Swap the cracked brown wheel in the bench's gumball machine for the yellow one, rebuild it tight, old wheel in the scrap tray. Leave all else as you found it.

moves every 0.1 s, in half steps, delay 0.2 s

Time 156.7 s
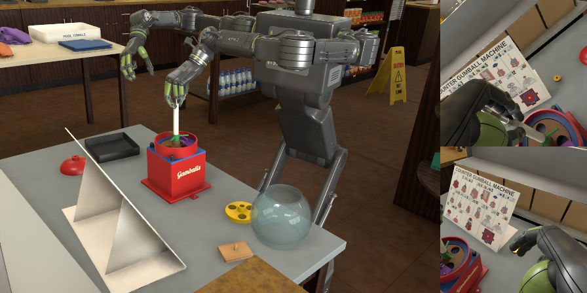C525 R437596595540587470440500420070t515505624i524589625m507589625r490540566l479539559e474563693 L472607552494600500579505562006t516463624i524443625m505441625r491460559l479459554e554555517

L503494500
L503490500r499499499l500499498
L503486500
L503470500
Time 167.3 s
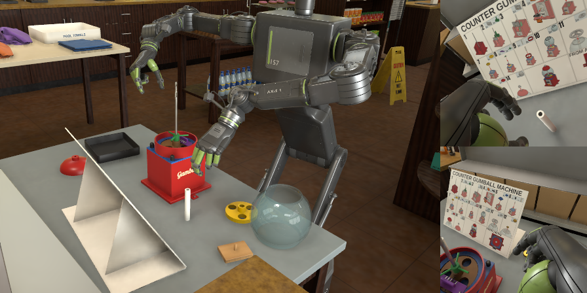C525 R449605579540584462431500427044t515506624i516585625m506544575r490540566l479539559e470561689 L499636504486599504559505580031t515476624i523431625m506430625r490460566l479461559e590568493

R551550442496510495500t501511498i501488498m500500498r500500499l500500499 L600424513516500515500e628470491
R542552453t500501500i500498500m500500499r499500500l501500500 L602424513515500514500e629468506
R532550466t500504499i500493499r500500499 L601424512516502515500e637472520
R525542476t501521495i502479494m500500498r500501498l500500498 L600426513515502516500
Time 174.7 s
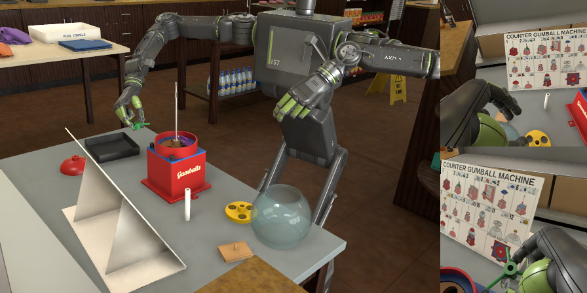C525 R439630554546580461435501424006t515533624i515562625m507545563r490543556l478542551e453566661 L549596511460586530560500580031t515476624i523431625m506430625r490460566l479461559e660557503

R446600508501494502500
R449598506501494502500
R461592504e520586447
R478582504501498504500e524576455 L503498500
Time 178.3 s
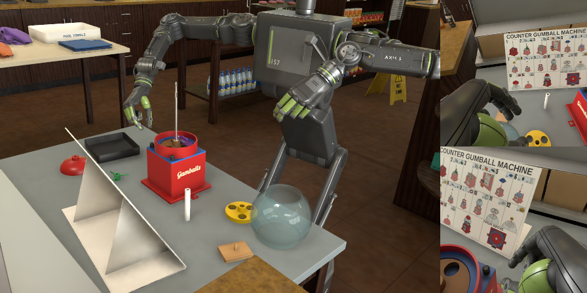C525 R444631562539585463431500428007t515531624i515562625m506543574r490540566l479539559e457567670 L549596511460586530560500580031t515476624i523431625m506430625r490460566l479461559e660557503

R606478498504506502500
R582506489
R548534481500502500500e482520463
R524538485
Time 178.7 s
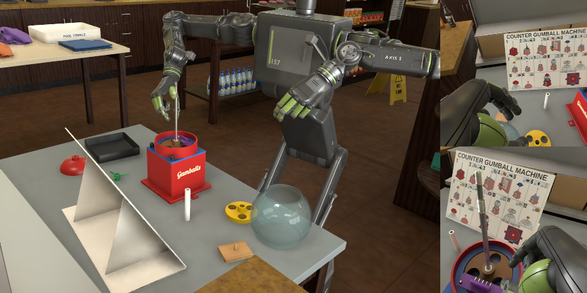C525 R469622563534587463426500432008t515531624i515563626m506543574r490540566l479539560e458565674 L550596511460586530560500580031t515476624i523431625m506430625r490460566l479461559e660557503

R508518491
hold
hold
R503500500
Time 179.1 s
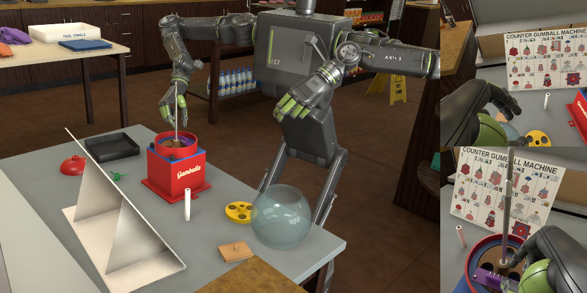C525 R473628560533587462426499433007t515531624i515563626m506543574r490540566l479539560e456568668 L549596511460586530560500580031t515476624i523431625m506430625r490460566l479461559e660557503

R509518496
R520538490
R520542487502500499500
R518538487
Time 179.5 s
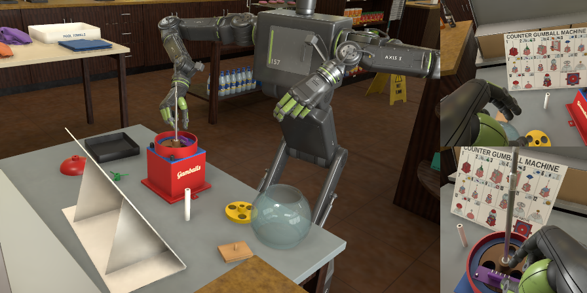C525 R474631559533586462426499433007t515531624i515563626m506543574r490540566l479539560e455569667 L549596511460586530560500580031t515476624i523431625m506430625r490460566l479461559e660557503

R511522492
hold
hold
Ri500502500
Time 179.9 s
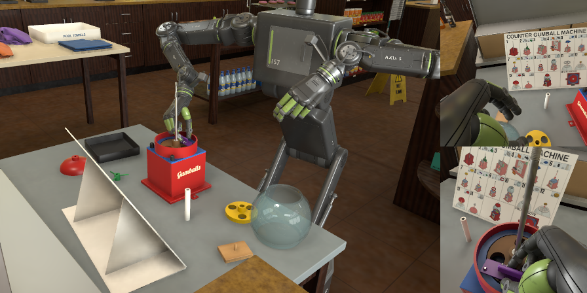C525 R477637557534586463426500433007t515531624i515561625m506543574r490540566l479539560e454575662 L549596511460586530560500580031t515476624i523431625m506430625r490460566l479461559e660557503

R500500500t500504500i500501500
R499500498
R498498497
R498498497t500503500
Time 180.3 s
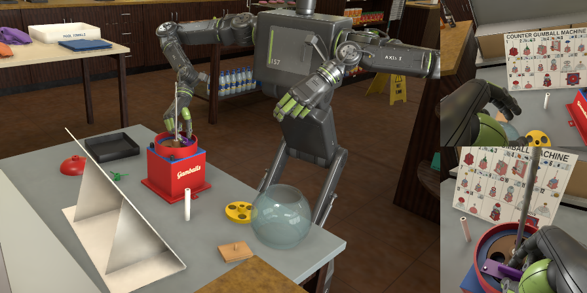C525 R477637557534586463426500433005t515532624i516561625m506543574r490540566l479539560e454575662 L549596511460586530560500580031t515476624i523431625m506430625r490460566l479461559e660557503

Rt500503500
hold
Rt499503501
Rt499503501
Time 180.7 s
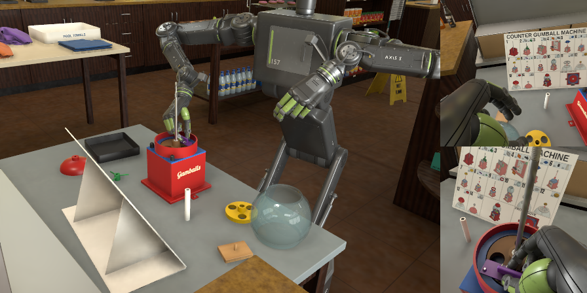C525 R477637557534586463426500433000t515536624i516560625m506543574r490540566l479539560e454575661 L549596511460586530560500580031t515476624i523431625m506430625r490460566l479461559e660557503

Rt500504500
Ri500501500
R499496498t501507497i501496499m500500499r500500499l500500499
R499494498t501510496i501493498m500500497r500500497l501500497
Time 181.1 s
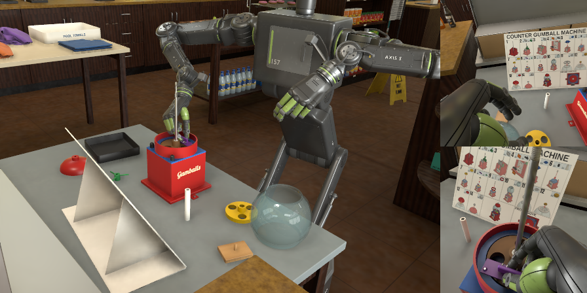C525 R477637557534586463426500433000t515539625i516560625m506543574r490540566l479539560e454575661 L549596511460586530560500580031t515476624i523431625m506430625r490460566l479461559e660557503

R500488500
R500480500t501510497m500500497r500500497
R500464500m500500497r500500497l501500497
R502450503m500500497
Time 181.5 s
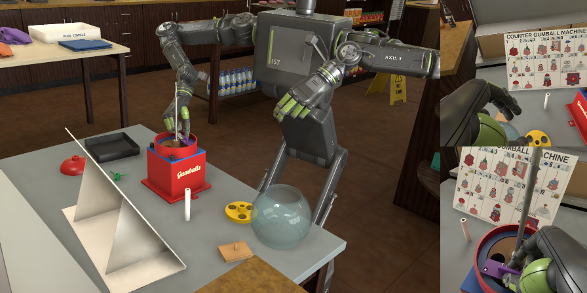C525 R477636557534586463426500433000t515539624i516557624m506543572r490540564l479539557e454574662 L549596511460586530560500580031t515476624i523431625m506430625r490460566l479461559e660557503

R514436519498498501500t501507498m500500497r500500497
R520436537500496500500m500500497r500500497l500500498
R492468563500488500500
R457506580500478500500m500500497r499501497l500501498
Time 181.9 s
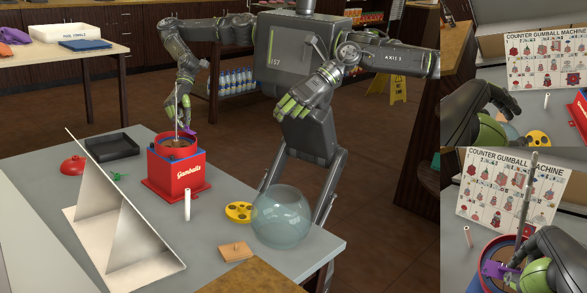C525 R478625559534587463426500432000t514541624i516558624m506543568r491540560l480539554e454570665 L549596511460586530560500580031t515476624i523431625m506430625r490460566l479461559e660557503

R446522575499478498500
R447522560497482500500m500500497l500501499
R451522552498484501500
R452526543501484502500e514490519
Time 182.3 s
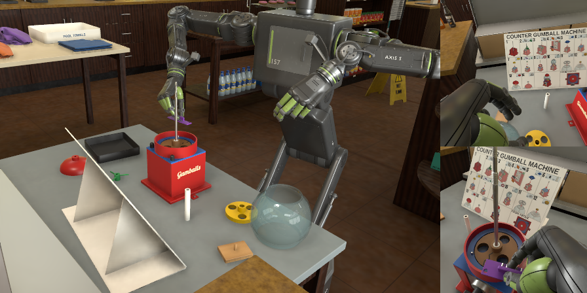C525 R471626575539587468437500423000t514541624i516558624m506544565r490541557l479540552e463561681 L549596511460586530560500580031t515476624i523431625m506430625r490460566l479461559e660557503

R451534534501482502500m500501499r500502499l500501499e504504505
R450540530501482502500
R452544529501482502500
R446558518501478502500
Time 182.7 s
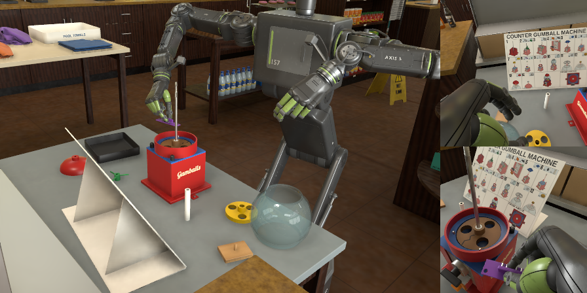C525 R460633584543587474447501415000t514541624i516558624m506544563r490542557l478541551e466558685 L549596511460586530560500580031t515476624i523431625m506430625r490460566l479461559e660557503

R437574510501474502500
R432586499501472502500
R430594490501472502500
R439592486500474503500
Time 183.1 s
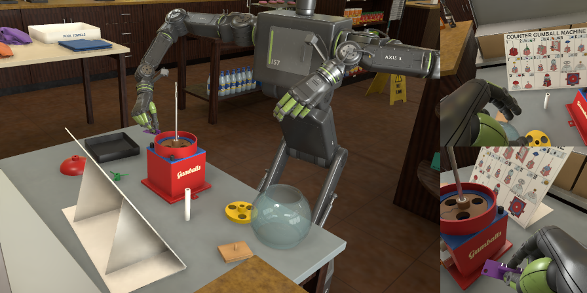C525 R448647587547586482463501407000t514541624i516558624m506544563r490542556l478541551e461564678 L549596511460586530560500580031t515476624i523431625m506430625r490460566l479461559e660557503

R454584489500480503500e483576428
R472574496500488503500e500574450
R490564503e508562471
R497546502502500503500e510542483
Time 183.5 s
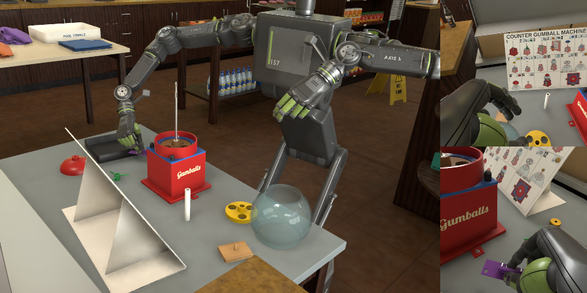C525 R437664584549586489478500402000t514541624i516558624m506544563r490542556l478541551e454579661 L549596511460586530560500580031t515476624i523431625m506430625r490460566l479461559e660557503

R501530502e507528490
R500514500
hold
hold
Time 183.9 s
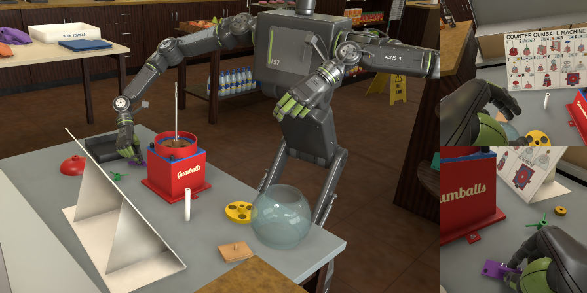C525 R436676584549586490480500402000t514541624i516558624m506544563r490542556l478541551e456589656 L549596511460586530560500580031t515476624i523431625m506430625r490460566l479461559e660557503

Rt501506498
R501496502t500503499i500497499
Rt500499500i500501500
Rt500497500i500503500
R502496499t500496500i500504500
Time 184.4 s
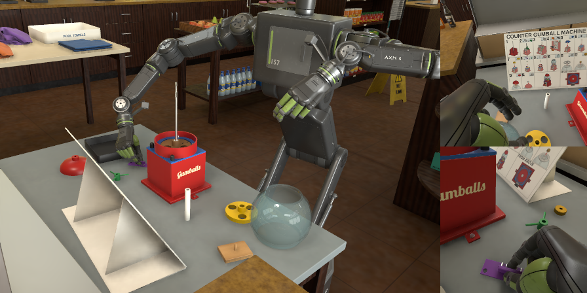C525 R435676584549587490480500402000t515541624i516558624m506544563r490542556l478541551e456589655 L549596511460586530560500580031t515476624i523431625m506430625r490460566l479461559e660557503

hold
Rt500494500m500499503r500498502l500499502
Rt501495500i500499501m500499507r500498506l501498505
R501494502t501490500i499505501m500500505r500500505l500499504
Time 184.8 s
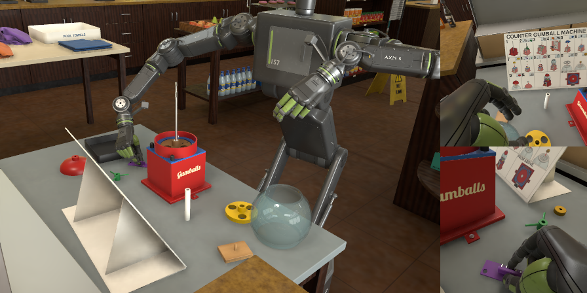C525 R435676584549587490480500402000t514538624i516561624m506544563r490542556l478541551e456589655 L549596511460586530560500580031t515476624i523431625m506430625r490460566l479461559e660557503

R490472503t500485500i499512501m500500503r500500503e501494512
R481446504498504501500m500500502r500500502l500500502e501484524
R498426494500514500500t500492500m500500502r500500502e498456541
R526414478499526498500m500500505r500500502
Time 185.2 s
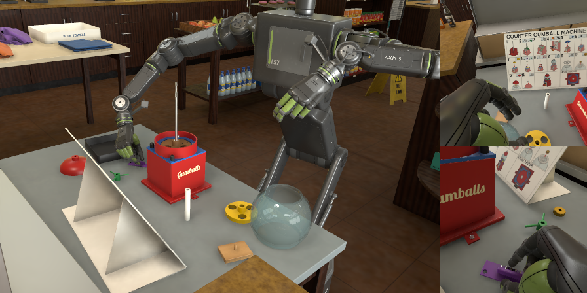C525 R434674584549587490480500402013t515527624i515567625m506544569r490541561l478540555e456589656 L549596511460586530560500580031t515476624i523431625m506430625r490460566l479461559e660557503

R546410468497534500500r500500502l500500502
R556410465498538501500r500500502
R553422468499532498500r500500502
R544436472498526497500l501500501
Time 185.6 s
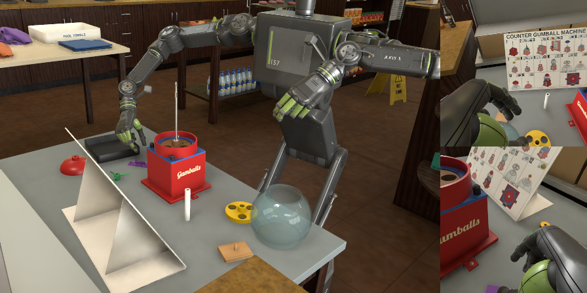C525 R436659581547587484467500406025t515519624i515574626m507543572r490541563l478540557e457577667 L549596511460586530560500580031t515476624i523431625m506430625r490460566l479461559e660557503

R539444476498522497500r500499501
R539446476498520497500
R539448478499520498500l500499501
R539448478499522498500
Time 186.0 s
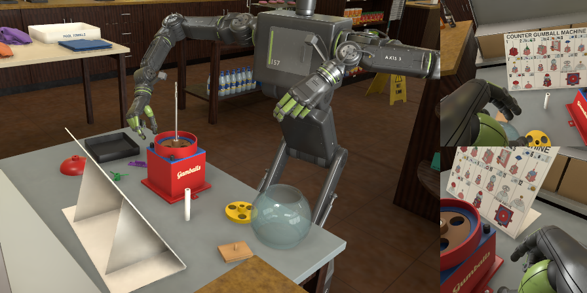C525 R446644575542587474446500416025t515519624i515574626m507543574r490541565l478540559e459567674 L549596511460586530560500580031t515476624i523431625m506430625r490460566l479461559e660557503

R538446477500522497500
R544436472502528499500
R552426463502534499500
R553454458500530500500
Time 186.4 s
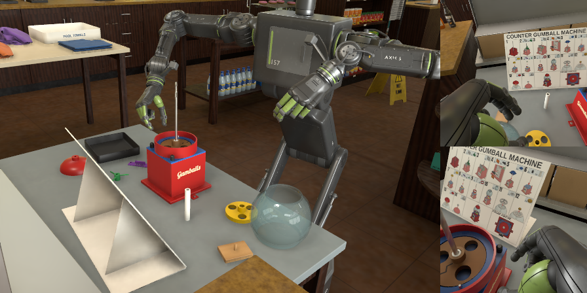C525 R454631569537587466432500427025t515519624i515574626m507543574r490540566l478539560e460565676 L549596511460586530560500580031t515476624i523431625m506430625r490460566l479461559e660557503

R548496454500522500500
R537530460500512500500e476538445
R524544469
R511532484
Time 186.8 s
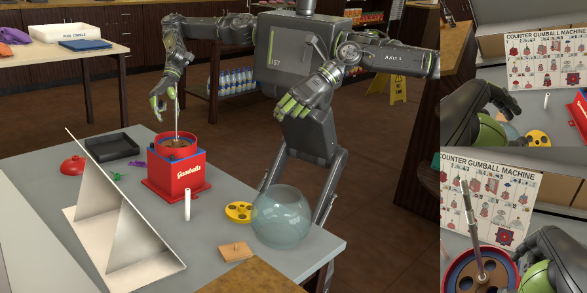C525 R463622562529587460419500442025t515519624i515574626m507543574r490540566l478539560e456569669 L550596511460586530560500580031t515476624i523431625m506430625r490460566l479461559e660557503

R506514498
R502500503
hold
R501500502
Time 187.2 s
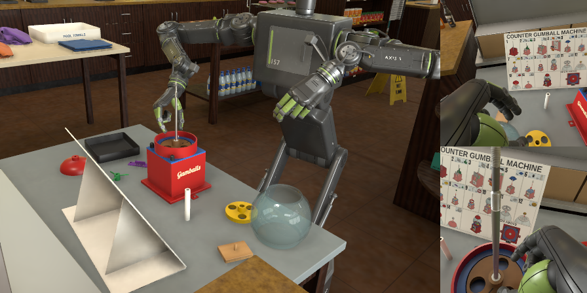C525 R468629556527587458416500445025t515519624i515574626m507543574r490540566l478539560e454574663 L549596511460586530560500580031t515476624i523431625m506430625r490460566l479461559e660557503

R506514491
R511534482
R514542479
R514538482
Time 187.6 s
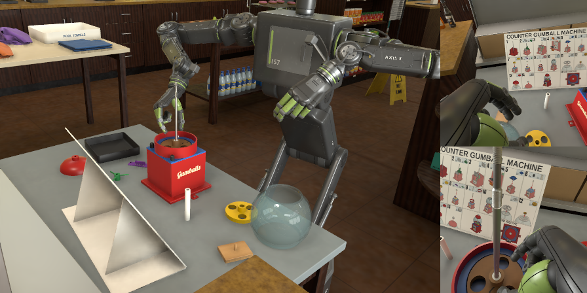C525 R468630555527587458417500445025t515519624i515574626m507543574r490540566l478539560e454575662 L549596511460586530560500580031t515476624i523431625m506430625r490460566l479461559e660557503

R510524490
hold
hold
hold
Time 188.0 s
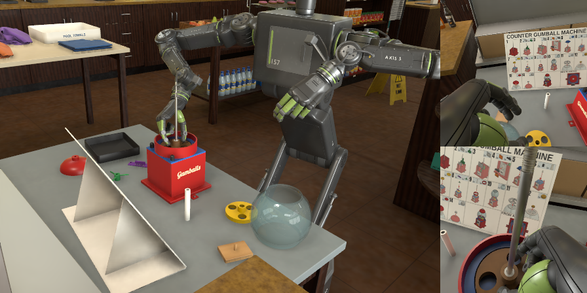C525 R471638551527587458416500445025t515519624i515574626m507543574r490540566l478539560e454581657 L549596511460586530560500580031t515476624i523431625m506430625r490460566l479461559e660557503

hold
R500498500t500509500i500489500
Rt500512500i500487500
Rt500512500i501486500
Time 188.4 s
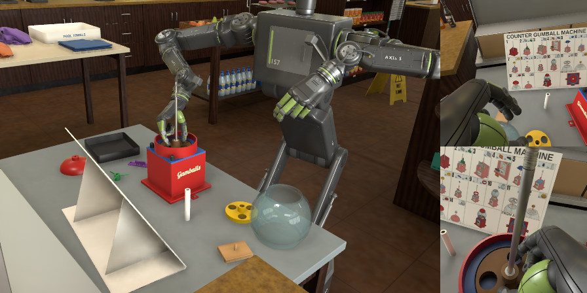C525 R471638551527587458416500445025t515519624i515574626m507543574r490540566l478539560e454581657 L549596511460586530560500580031t515476624i523431625m506430625r490460566l479461559e660557503

Rt500509500
Rt500504498i501492497
Rt501512496i502485494m500500497r500500497l501501498
Rt502519493i504478491
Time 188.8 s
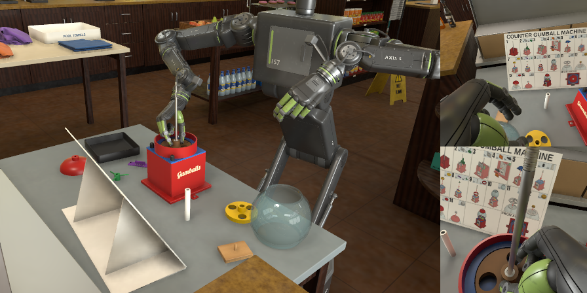C525 R470638551527587458416500445012t515527625i515565627m507543574r490540566l478539560e454581657 L549596511460586530560500580031t515476624i523431625m506430625r490460566l479461559e660557503

Ri504481493m500500497r500500497l501501497
Rt501521494i503479493m500500497r500500497l501500497
Rm500500497r500500497
Rm500500497r500500497l500500498
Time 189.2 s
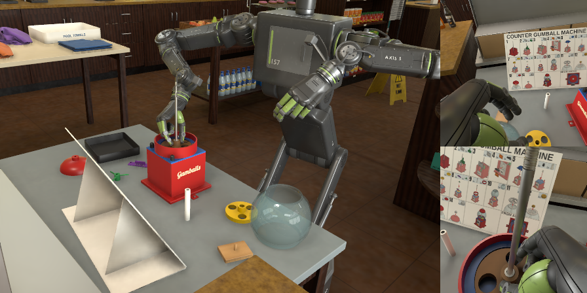C525 R470638551527587458416500445010t516528624i517563626m507544571r490540563l479540557e454581657 L549596511460586530560500580031t515476624i523431625m506430625r490460566l479461559e660557503

Rt503520494m500500497r500500497l500500498
hold
Rm500500497r500501497l500501498
Re505512504
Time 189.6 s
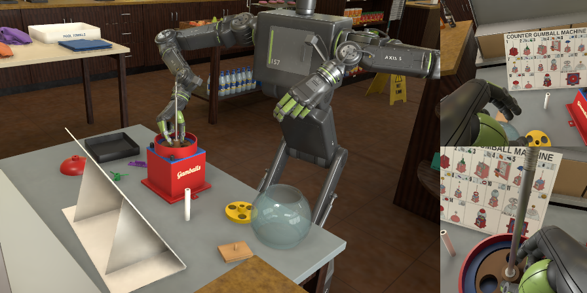C525 R471638551527587458416500445010t515528624i515563626m507544567r490540560l479540554e454581657 L549596511460586530560500580031t515476624i523431625m506430625r490460566l479461559e660557503

Rm500500497l500501498e510526507
R503498500e513532510
Rm500501498r499501499l500501499e514534509
R502496499e516534508
